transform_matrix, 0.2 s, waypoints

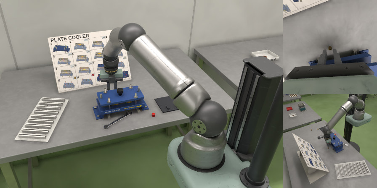R 215 -606 49, 0 0 -100, -99 16 0, 22. Camera 461 558 856, -27 -77 -57, -95 32 2
matrix: -0.159 -0.987 0.002 0.215 -0.987 0.159 0.003 -0.606 -0.003 -0.002 -1.000 0.049; gripper: 0.022

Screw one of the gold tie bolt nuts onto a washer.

matrix: -0.255 -0.967 -0.003 0.214 -0.967 0.255 0.002 -0.605 -0.002 0.003 -1.000 0.031
